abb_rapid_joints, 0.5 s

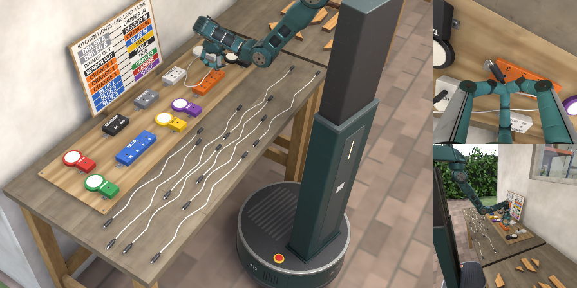R joints -18 22 81 -41 -107 -91, 493 60 65, 0 0 -100, -13 99 0, 0, tips 0 -4 137, 8 5 138, -7 4 137. Torso joints 787. Base. Camera -770 1224 1346, 51 -48 -71, -68 -74 1
MoveAbsJ [-17.8,22.3,81.1,-41.1,-106.8,-91.1], vmax, fine, tool0;
g_MoveTo 0.0;
Set_thumb [0.0,-4.4,137.2];
Set_index [8.0,4.6,138.5];
Set_middle [-6.9,4.0,137.4];
Set_torso [787.3];
Set_base [0.0,0.0,0.0];

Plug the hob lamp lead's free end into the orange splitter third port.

MoveAbsJ [-17.8,23.3,86.7,-42.6,-111.7,-95.9], vmax, fine, tool0;
g_MoveTo 5.6;
Set_thumb [0.0,7.7,126.1];
Set_index [-11.0,-6.4,121.1];
Set_middle [11.2,-6.1,121.2];
